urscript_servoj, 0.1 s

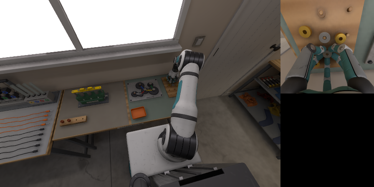R joints 26 63 70 0 47 -56, 650 -291 15, 0 0 -100, 87 49 0, 23, tips 0 -19 146, 18 -6 146, 12 15 146, -12 16 146, -19 -6 147. Torso joints 772. Base. Head -12 56. Camera 13 170 854, 54 -12 -83, -21 -98 0
servoj([0.4597, 1.0961, 1.2207, 0.0013, 0.8199, -0.9712])
rq_move(218)
set_thumb([0.000, -0.019, 0.146])
set_index([0.018, -0.006, 0.146])
set_middle([0.012, 0.015, 0.146])
set_ring([-0.012, 0.016, 0.146])
set_little([-0.019, -0.006, 0.147])
set_torso([0.772])
set_base([0.000, 0.000, 0.0000])
set_head([-0.2085, 0.9781])

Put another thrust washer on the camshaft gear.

servoj([0.4610, 1.0650, 1.2514, 0.0075, 0.8044, -0.9767])
rq_move(242)
set_thumb([0.000, -0.011, 0.142])
set_index([0.008, -0.003, 0.141])
set_middle([0.006, 0.008, 0.141])
set_ring([-0.005, 0.009, 0.141])
set_little([-0.008, -0.002, 0.141])
set_base([0.000, 0.000, 0.0001])
set_head([-0.2105, 0.9783])
